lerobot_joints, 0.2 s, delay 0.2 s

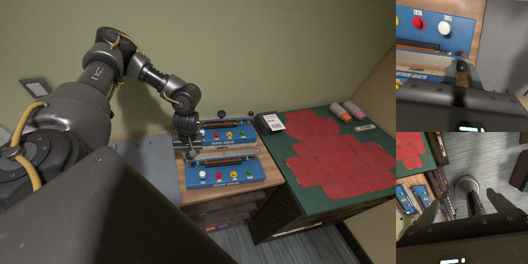R joints 154 42 -119 129 -75 46 -152, 370 -291 1365, 0 0 -100, -61 -79 0, 110. L joints 92 50 -123 120 -61 -14 -162, 400 339 977, 0 0 -100, -66 75 0, 26. Torso joints 898. Head 40 49. Camera 111 49 1592, 51 42 -75, 64 -77 0
{"right_j1.pos": 153.8, "right_j2.pos": 41.8, "right_j3.pos": -119.0, "right_j4.pos": 128.7, "right_j5.pos": -75.4, "right_j6.pos": 45.6, "right_j7.pos": -151.9, "right_grip.pos": 100, "left_j1.pos": 91.9, "left_j2.pos": 50.1, "left_j3.pos": -123.2, "left_j4.pos": 120.3, "left_j5.pos": -61.1, "left_j6.pos": -14.1, "left_j7.pos": -162.2, "left_grip.pos": 23, "t1.pos": 898.5, "pan.pos": 39.6, "tilt.pos": 48.8}

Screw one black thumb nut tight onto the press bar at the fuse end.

{"right_j1.pos": 153.8, "right_j2.pos": 41.8, "right_j3.pos": -119.1, "right_j4.pos": 128.7, "right_j5.pos": -75.4, "right_j6.pos": 45.6, "right_j7.pos": -151.9, "right_grip.pos": 100, "left_j1.pos": 91.9, "left_j2.pos": 49.9, "left_j3.pos": -123.2, "left_j4.pos": 120.2, "left_j5.pos": -61.2, "left_j6.pos": -14.0, "left_j7.pos": -162.1, "left_grip.pos": 37, "t1.pos": 898.5, "pan.pos": 39.5, "tilt.pos": 48.8}
